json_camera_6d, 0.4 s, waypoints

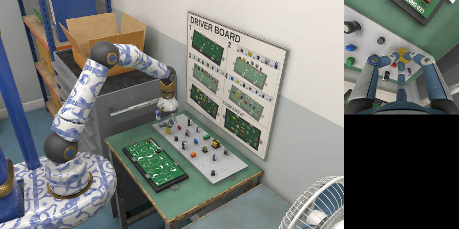R -17 43 1435, 1 83 56, -55 -46 70, 12, tips 0 -13 146, 12 7 146, -13 7 146. Base. Camera 879, -1 -84 -55
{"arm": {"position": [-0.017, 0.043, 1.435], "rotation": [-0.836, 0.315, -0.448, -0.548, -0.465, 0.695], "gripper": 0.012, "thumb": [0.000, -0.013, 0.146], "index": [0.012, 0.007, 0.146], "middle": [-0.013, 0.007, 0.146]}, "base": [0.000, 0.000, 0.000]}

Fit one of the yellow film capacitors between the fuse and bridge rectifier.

{"arm": {"position": [-0.063, 0.090, 1.365], "rotation": [-0.836, 0.307, -0.454, -0.548, -0.461, 0.698], "gripper": 0.000, "thumb": [0.000, -0.011, 0.145], "index": [0.009, 0.005, 0.144], "middle": [-0.009, 0.005, 0.144]}, "base": [0.000, 0.000, 0.000]}
